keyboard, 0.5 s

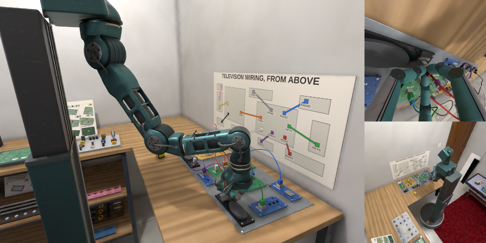R 144 451 604, -17 83 53, -32 -55 77, 5, tips 0 -6 151, 11 7 151, -11 6 150. Base. Camera 1294, -1 28 96, 100 5 0

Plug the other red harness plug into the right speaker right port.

> a1 f9 w2 k2 z12 thumb 0 8 -6
